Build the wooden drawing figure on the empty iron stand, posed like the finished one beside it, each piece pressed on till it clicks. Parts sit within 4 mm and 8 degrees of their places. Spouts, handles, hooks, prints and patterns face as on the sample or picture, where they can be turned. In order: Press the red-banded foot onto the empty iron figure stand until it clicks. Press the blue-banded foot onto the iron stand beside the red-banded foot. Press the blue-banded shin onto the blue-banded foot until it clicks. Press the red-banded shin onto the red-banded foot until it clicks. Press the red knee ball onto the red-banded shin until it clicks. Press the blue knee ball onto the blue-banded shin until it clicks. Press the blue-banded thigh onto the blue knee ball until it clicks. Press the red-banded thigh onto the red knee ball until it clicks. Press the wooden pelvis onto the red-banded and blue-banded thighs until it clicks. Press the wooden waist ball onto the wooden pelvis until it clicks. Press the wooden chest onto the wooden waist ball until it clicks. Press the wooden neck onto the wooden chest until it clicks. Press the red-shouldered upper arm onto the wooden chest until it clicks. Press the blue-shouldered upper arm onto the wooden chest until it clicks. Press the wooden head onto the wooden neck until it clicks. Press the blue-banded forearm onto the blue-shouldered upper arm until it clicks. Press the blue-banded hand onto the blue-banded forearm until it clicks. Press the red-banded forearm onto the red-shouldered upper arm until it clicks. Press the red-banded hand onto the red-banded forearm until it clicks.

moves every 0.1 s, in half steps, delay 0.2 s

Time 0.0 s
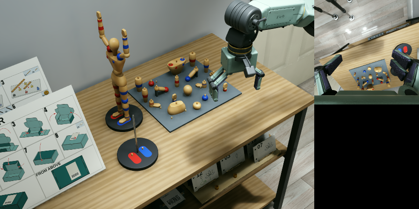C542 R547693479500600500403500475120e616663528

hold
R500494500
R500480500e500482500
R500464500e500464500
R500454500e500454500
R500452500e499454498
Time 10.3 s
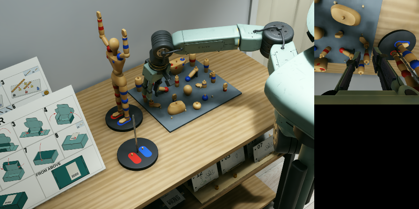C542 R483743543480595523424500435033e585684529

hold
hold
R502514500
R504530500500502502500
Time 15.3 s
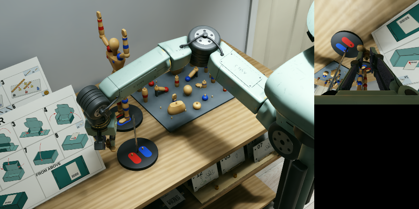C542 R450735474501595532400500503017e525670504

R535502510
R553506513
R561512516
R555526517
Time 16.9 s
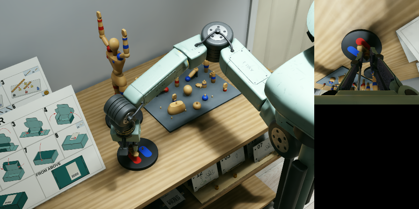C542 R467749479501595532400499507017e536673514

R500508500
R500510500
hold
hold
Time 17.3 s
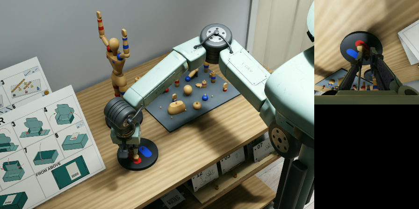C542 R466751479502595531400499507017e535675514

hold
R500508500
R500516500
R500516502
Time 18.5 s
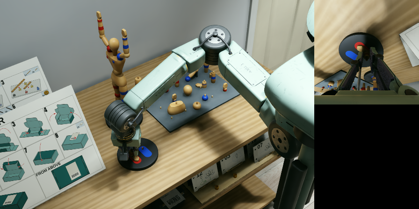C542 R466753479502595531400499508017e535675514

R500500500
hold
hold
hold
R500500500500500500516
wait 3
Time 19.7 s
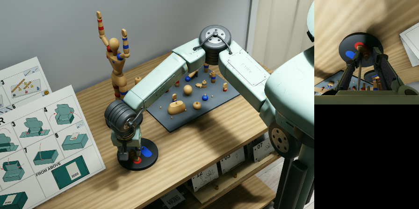C542 R466753479502595531400499508033e535675514

R513458483
R526450468
R546446465
R571446480
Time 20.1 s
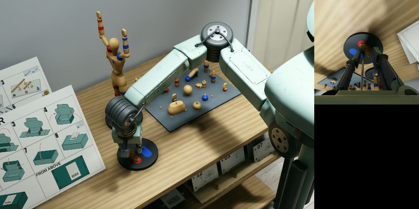C542 R469745475501595531400499508033e537671513

R586452505498502498500
R590462528498504498500
R589470547500504498500
R588476559500504498500
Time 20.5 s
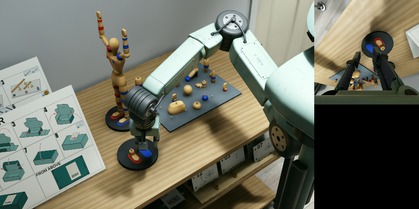C542 R487735475502595531400499508033e551663518

R582482569500506498500
R577486579
R567490584502504496500e609512513
R558494589502506496500
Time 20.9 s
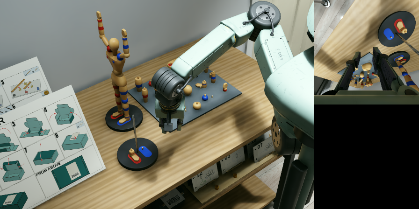C542 R505730490503595531401499511033e576662523

R550498595502506498500
R540502598502504500500
R536506602500504500500
R532510602500504500500
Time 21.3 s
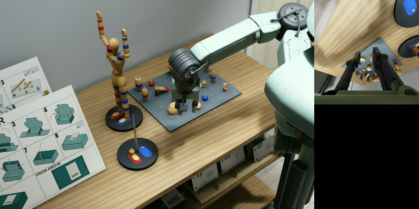C542 R516729510505595531401500515033e597666523

R528512602502504500500
R526514601
R526516601502502500500
R528518602
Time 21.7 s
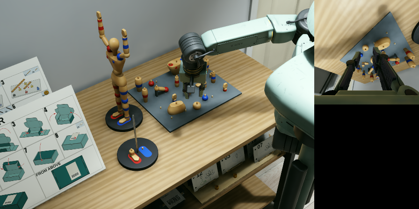C542 R522732532506595531402500517033e609670522

R528518600500502500500
R530520598
R530524594
R525524581502500502500
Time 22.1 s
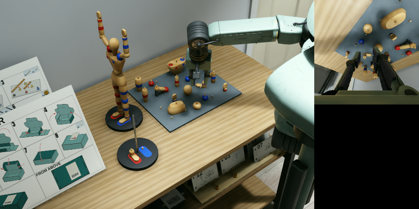C542 R529736555506595530402501519033e614675521

R518524561
R513524541
R505520524500500500500
R500510508
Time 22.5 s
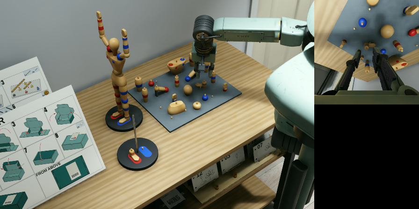C542 R534742569506595530402500519033e616679521

hold
hold
R500500500
R500506500
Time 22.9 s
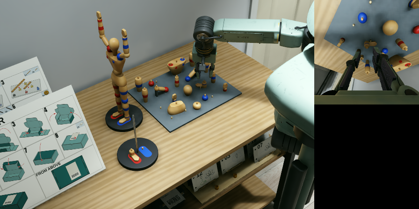C542 R534743570506595530402500519033e616680522

R498520500e498518504
R498534500
R498544500
R500540500
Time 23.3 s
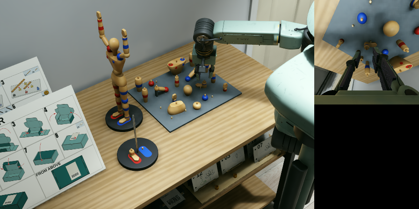C542 R534747570506595530402500519033e616683522

R500530500
R500520500
R500510500
hold
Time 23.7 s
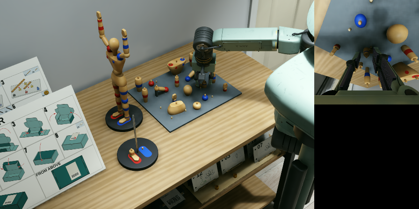C542 R534754570506595530402500519033e615686523

hold
R500500500502500500467
hold
R500500500500500500500
hold
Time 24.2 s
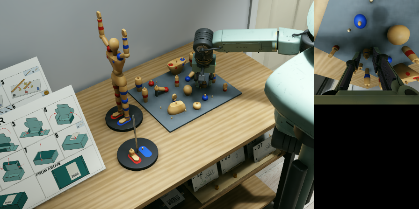C542 R534754570506595531402500519029e615686523

hold
hold
R500498500
R500484500500504502500
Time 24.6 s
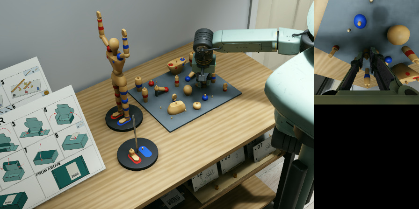C542 R534754570506595531402500519016e615686523

R500466498498508504500
R498456494497522508500
R493456490497536512500
R487458481495548516500
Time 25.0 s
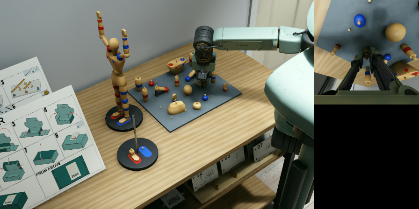C542 R534749570505595530403498524016e616684522

R480462469493560518500
R473468460491564519500
R469470452491566521500
R467474446491568519500
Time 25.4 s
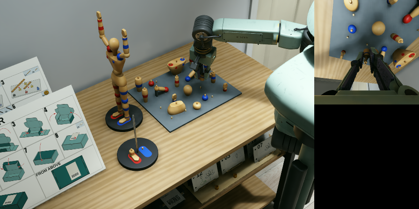C542 R530740564503597524421488560016e614681523

R464476442489570519500
R460478440489570517500e480502507
R462482442489568515500
R460484440489570515500
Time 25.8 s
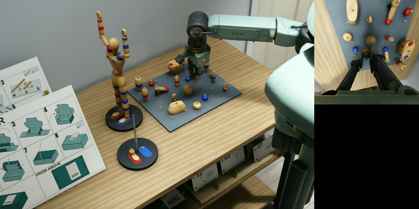C542 R523735552500599516463485591016e611680524

R460484438487570515500
R458486438487570513500
R460490440487570511500
R460492442487570511500
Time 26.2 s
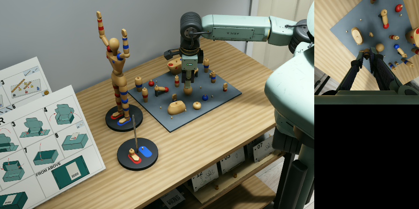C542 R514731539495600509516492598016e605679525

R460492442485570509500
R460496444483570509500
R461498446484568507500
R463500448484568505500
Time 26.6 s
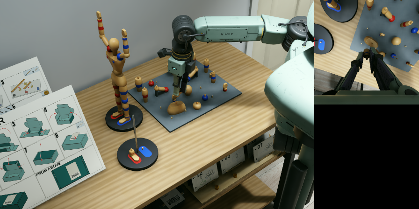C542 R505729526491600502564504577016e600677526

R463502446482570505500
R463504448480570505500
R463508450480568503500
R463512452480568501500
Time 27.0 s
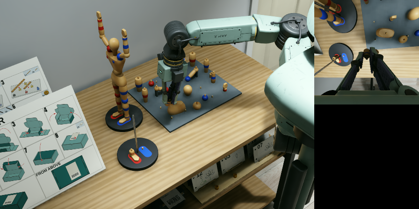C542 R497730514486599495593515533016e594674526

R461514452480568501500e470498502
R461518452480568499500e470504504
R461522452478568497500e468500502
R463528452478566497500e470502502
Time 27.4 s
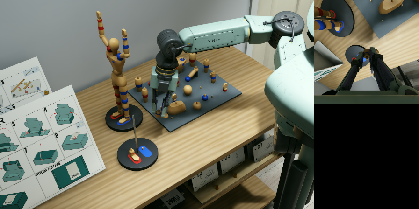C542 R488732503481598489597517480016e588674527

R463532454478560497500e468504502
R465536460480552497500e468506502
R470538466484544495500e470508502
R480536475488532497500
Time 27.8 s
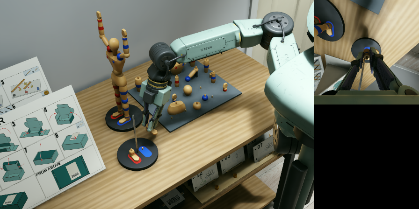C542 R480739493477596483577507437016e580674527

R487532485494520498500
R494518494498508498500
hold
hold
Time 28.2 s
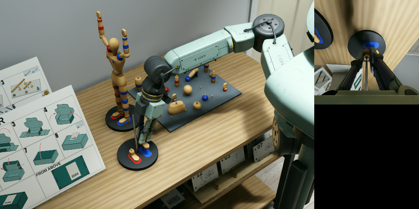C542 R476746488476595481562500422016e576676527

R502500500
hold
R500502502
R500508502500498500500
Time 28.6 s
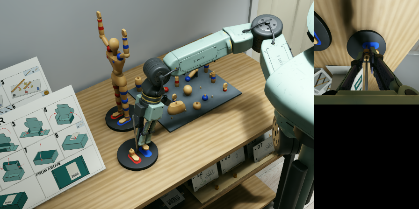C542 R476747488476595481562500422016e576676527

R502514502500496500500
R502516502
R500514502
R500510500
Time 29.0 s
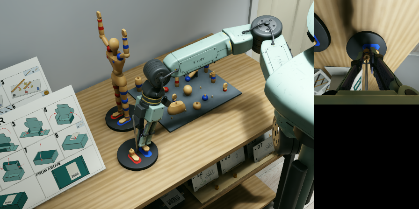C542 R476749489476595480563500423016e576677528

R500508500
R500510500
R500508500
R500504500
